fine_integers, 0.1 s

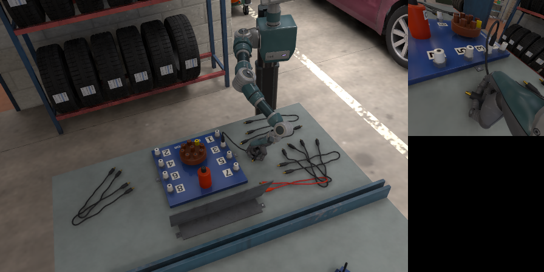R 673 -188 -25, 30 -20 -93, -55 -83 0, 2, tips 18 35 106, 18 61 107, 6 44 70, -10 40 64, -21 39 58. Base. Camera 1876 -368 1283, -73 -3 -68, 4 100 -9
67265,-18827,-2486,28631,-8664,5348,239,1779,3473,10556,1839,6066,10683,631,4359,7046,-1002,4012,6407,-2124,3915,5782,0,0,0

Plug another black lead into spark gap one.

67338,-18882,-2097,28631,-8667,5379,0,1965,5031,9702,2093,4593,9824,631,4359,6746,-1001,4012,6107,-2024,4015,5482,-10,-7,2
